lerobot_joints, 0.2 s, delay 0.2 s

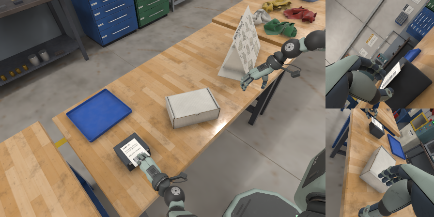R joints 158 57 45 119 49 -26 -65, 438 -210 202, 0 0 -100, 71 70 -1, 70, tips 12 -2 104, 17 81 105, 3 80 105, -11 81 102. L joints 128 46 0 107 -46 36 -71, 610 319 86, 71 -8 -70, -70 8 -71, 27, tips 13 -19 104, 20 -59 105, 5 -60 105, -9 -34 56. Torso joints 616. Base. Camera 288 486 814, 47 -44 -76, -74 -67 -7
{"right_j1.pos": 158.2, "right_j2.pos": 57.3, "right_j3.pos": 44.9, "right_j4.pos": 119.2, "right_j5.pos": 48.8, "right_j6.pos": -25.9, "right_j7.pos": -65.0, "right_grip.pos": 87, "right_thumb_x.pos": 12.5, "right_thumb_y.pos": -1.8, "right_thumb_z.pos": 104.4, "right_index_x.pos": 17.5, "right_index_y.pos": 81.0, "right_index_z.pos": 104.8, "right_middle_x.pos": 3.0, "right_middle_y.pos": 80.4, "right_middle_z.pos": 105.0, "right_ring_x.pos": -10.6, "right_ring_y.pos": 80.7, "right_ring_z.pos": 102.3, "left_j1.pos": 128.2, "left_j2.pos": 45.7, "left_j3.pos": -0.3, "left_j4.pos": 106.6, "left_j5.pos": -45.7, "left_j6.pos": 36.1, "left_j7.pos": -70.8, "left_grip.pos": 34, "left_thumb_x.pos": 12.9, "left_thumb_y.pos": -19.4, "left_thumb_z.pos": 104.0, "left_index_x.pos": 19.8, "left_index_y.pos": -59.4, "left_index_z.pos": 105.0, "left_middle_x.pos": 5.1, "left_middle_y.pos": -59.6, "left_middle_z.pos": 105.0, "left_ring_x.pos": -8.6, "left_ring_y.pos": -34.1, "left_ring_z.pos": 55.8, "t1.pos": 616.4, "forward.pos": 0.0, "left.pos": 0.0, "turn_left.pos": 0.0}

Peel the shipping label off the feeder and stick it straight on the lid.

{"right_j1.pos": 158.3, "right_j2.pos": 57.3, "right_j3.pos": 44.9, "right_j4.pos": 119.3, "right_j5.pos": 48.8, "right_j6.pos": -25.9, "right_j7.pos": -65.0, "right_grip.pos": 87, "right_thumb_x.pos": 12.4, "right_thumb_y.pos": -1.9, "right_thumb_z.pos": 104.4, "right_index_x.pos": 17.4, "right_index_y.pos": 81.1, "right_index_z.pos": 104.7, "right_middle_x.pos": 3.0, "right_middle_y.pos": 79.6, "right_middle_z.pos": 105.8, "right_ring_x.pos": -10.3, "right_ring_y.pos": 81.0, "right_ring_z.pos": 102.7, "left_j1.pos": 125.5, "left_j2.pos": 43.8, "left_j3.pos": 2.2, "left_j4.pos": 102.7, "left_j5.pos": -43.7, "left_j6.pos": 36.0, "left_j7.pos": -67.4, "left_grip.pos": 34, "left_thumb_x.pos": 13.0, "left_thumb_y.pos": -18.9, "left_thumb_z.pos": 104.0, "left_index_x.pos": 19.8, "left_index_y.pos": -59.4, "left_index_z.pos": 105.0, "left_middle_x.pos": 5.1, "left_middle_y.pos": -59.4, "left_middle_z.pos": 105.3, "left_ring_x.pos": -8.6, "left_ring_y.pos": -34.4, "left_ring_z.pos": 55.5, "t1.pos": 616.4, "forward.pos": 0.1, "left.pos": 0.2, "turn_left.pos": 0.0}
